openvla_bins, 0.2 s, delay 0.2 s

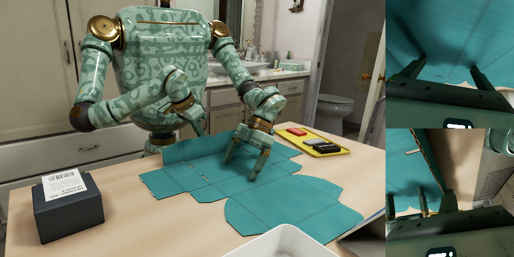R 28 21 845, 41 75 52, -51 -28 81, 0. L 137 114 751, -41 91 6, 51 28 -81, 107. Base. Camera 372, 0 -94 -33

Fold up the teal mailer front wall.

136 140 120 128 128 128 0 128 128 128 128 128 128 248 128 128 128
